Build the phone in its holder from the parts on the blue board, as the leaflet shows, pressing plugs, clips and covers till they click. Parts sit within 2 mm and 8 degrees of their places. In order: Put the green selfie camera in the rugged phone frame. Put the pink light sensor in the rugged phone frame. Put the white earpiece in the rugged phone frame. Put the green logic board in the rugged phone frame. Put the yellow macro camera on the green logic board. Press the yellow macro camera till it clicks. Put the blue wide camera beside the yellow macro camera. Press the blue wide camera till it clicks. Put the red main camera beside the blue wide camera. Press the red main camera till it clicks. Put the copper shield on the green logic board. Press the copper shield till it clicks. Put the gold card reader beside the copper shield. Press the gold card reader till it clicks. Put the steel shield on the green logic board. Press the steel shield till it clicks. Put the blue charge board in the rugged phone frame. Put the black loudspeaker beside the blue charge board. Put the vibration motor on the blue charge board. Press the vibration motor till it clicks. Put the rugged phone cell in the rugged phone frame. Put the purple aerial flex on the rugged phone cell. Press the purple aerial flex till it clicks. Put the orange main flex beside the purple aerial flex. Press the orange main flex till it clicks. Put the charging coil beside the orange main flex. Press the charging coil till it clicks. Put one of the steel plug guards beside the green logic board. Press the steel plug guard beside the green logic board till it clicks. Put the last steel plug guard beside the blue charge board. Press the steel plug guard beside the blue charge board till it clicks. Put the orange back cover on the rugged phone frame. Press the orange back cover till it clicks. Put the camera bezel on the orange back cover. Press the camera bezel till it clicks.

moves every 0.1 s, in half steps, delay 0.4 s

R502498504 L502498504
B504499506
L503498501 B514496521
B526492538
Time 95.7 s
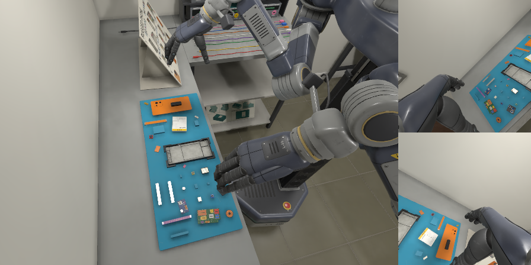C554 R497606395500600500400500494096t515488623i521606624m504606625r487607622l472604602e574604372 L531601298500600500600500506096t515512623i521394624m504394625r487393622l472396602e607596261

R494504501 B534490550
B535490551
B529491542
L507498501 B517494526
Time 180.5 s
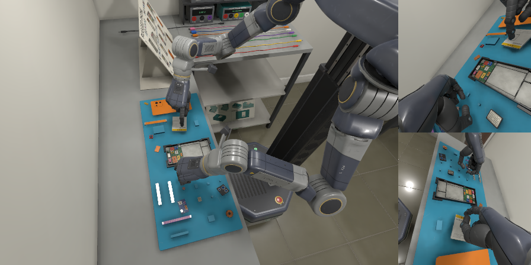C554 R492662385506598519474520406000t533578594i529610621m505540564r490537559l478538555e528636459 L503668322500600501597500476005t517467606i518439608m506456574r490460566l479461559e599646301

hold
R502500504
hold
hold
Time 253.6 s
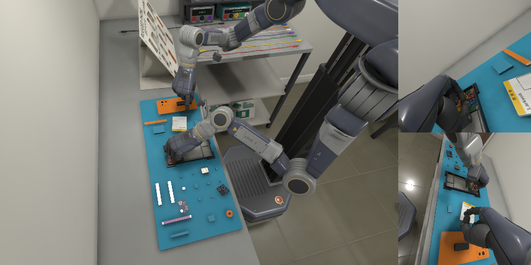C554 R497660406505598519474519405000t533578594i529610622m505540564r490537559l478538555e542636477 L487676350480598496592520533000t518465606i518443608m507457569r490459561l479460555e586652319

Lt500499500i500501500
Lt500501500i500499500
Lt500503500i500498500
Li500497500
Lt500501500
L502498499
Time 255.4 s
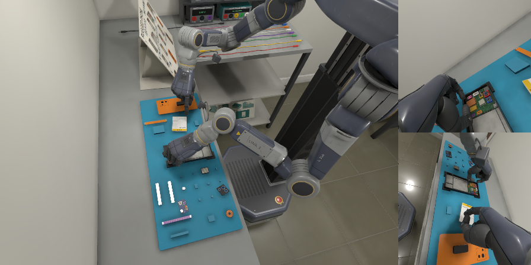C554 R496661401505598519474519405000t533578594i529610622m505540564r490537559l478538555e538636474 L490671338485599497593515534004t518467606i518439608m507457573r490459564l478460558e589651316

R482504413498500501500 L520504404501498488500l501500501e508492474
R484504417 L516506414502496490500
R487504431 L513506434501498493500
R491502449 L510506453500498496500
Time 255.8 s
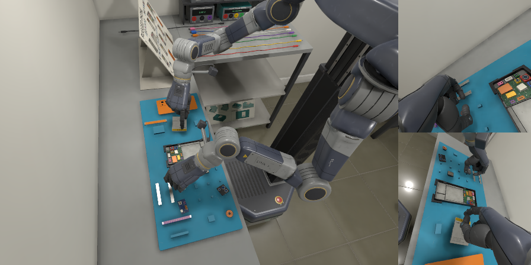C554 R492662383505598519474520405000t533578594i529610622m505540564r490537559l478538555e526632464 L494671315494600499593506536004t518467606i518439608m506456574r490459566l478461559e594651313

R497500475 L507504477
hold
L501498502500500500500
hold
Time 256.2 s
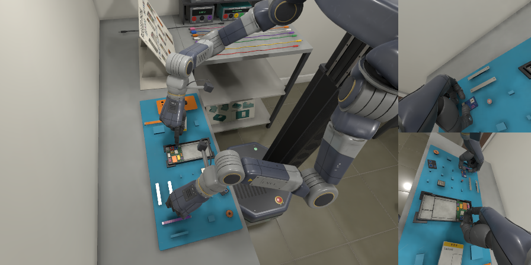C554 R489663368505598519474520405000t533578594i529610622m505540564r490537559l478538555e519629452 L497672300500600500593500538004t518467606i518439608m506456574r490459566l479461560e595650309

hold
hold
hold
L502498504
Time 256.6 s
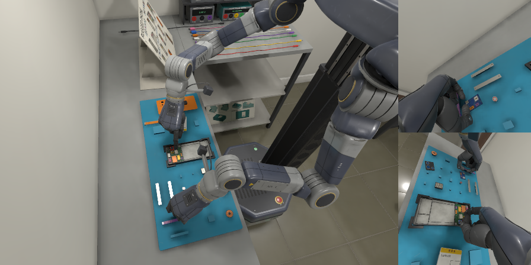C554 R489663367505598519474519405000t533578594i529610622m505540564r490537559l478538555e518629452 L497672299500600500592500538004t518467606i518439608m506456574r490459566l479461560e595650309

hold
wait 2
R500510500499500498500e499498503
R500520500
R501524502
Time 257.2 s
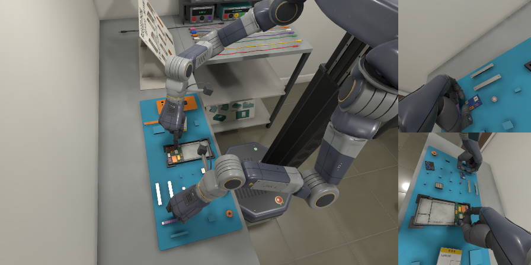C554 R489663367505598518474519405000t533578594i529610622m505540564r490537559l478538555e518629452 L497672300500600500592500538004t518467606i518439608m506456574r490459566l479461560e595650309

R501524502
R501518502
R501512502
R501506502
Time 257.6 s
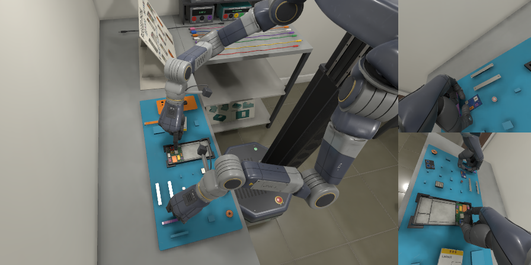C554 R489666367506598518474519405000t533578594i529610622m505540564r490537559l478538555e519629452 L497672300500600500592500538004t518467606i518439608m506456574r490459566l479461560e595650309

R503502501
R504500500500504500500
R504500500500508500500i500501499
R507500501500510500500
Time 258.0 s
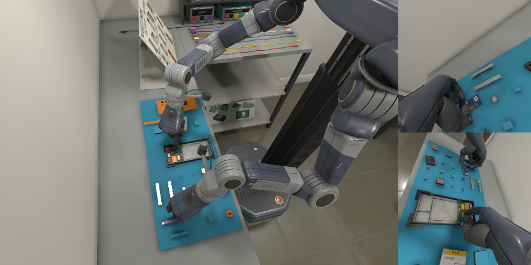C554 R489670367506598518474519405000t533578594i529610622m505540564r490537559l478538555e520631452 L497672300500600500592500538004t518467606i518439608m506456574r490459566l479461560e595650309

R509500500500512500500i500500499
R507500501500512500500
R505500502501508502500i500499500
R503498501503504501500i500498501
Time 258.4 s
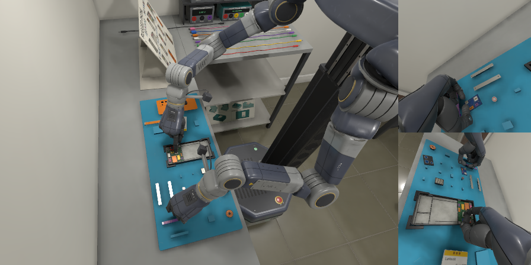C554 R489670367506598518471519406000t533578594i529610621m505540564r490537559l478538555e521631452 L497672300500600500592500538004t518467606i518439608m506456574r490459566l479461560e595650309

R503498501i500500501
R503494501i500499501
R501486502500498500500
R495470503500488500500
